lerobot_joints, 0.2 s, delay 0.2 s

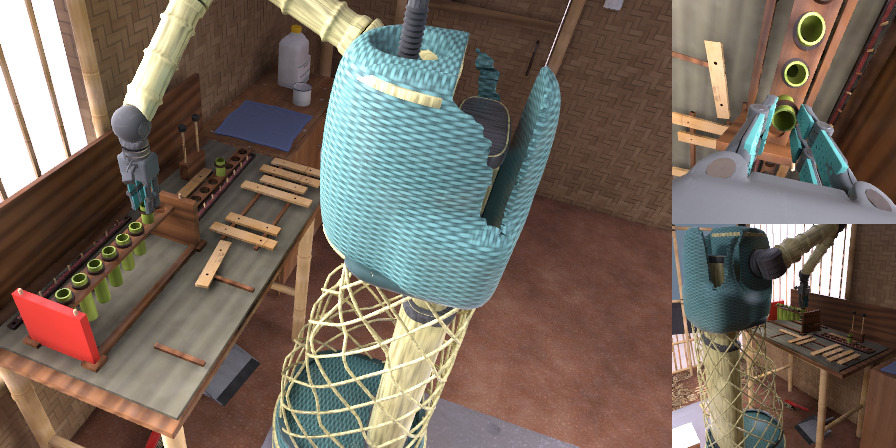R joints 117 5 44 105 113 46 -9, 646 93 216, 0 -1 -100, 100 -4 0, 29. Torso joints 828. Base. Camera -58 1007 1084, 16 -75 -64, -95 -28 10
{"j1.pos": 117.1, "j2.pos": 5.0, "j3.pos": 44.4, "j4.pos": 104.9, "j5.pos": 113.5, "j6.pos": 45.9, "j7.pos": -8.8, "grip.pos": 26, "t1.pos": 828.1, "forward.pos": 0.0, "left.pos": 0.0, "turn_left.pos": 0.0}

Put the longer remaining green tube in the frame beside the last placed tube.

{"j1.pos": 114.6, "j2.pos": 3.7, "j3.pos": 43.0, "j4.pos": 103.6, "j5.pos": 111.7, "j6.pos": 44.5, "j7.pos": -7.8, "grip.pos": 21, "t1.pos": 828.2, "forward.pos": 0.0, "left.pos": 0.0, "turn_left.pos": 0.0}
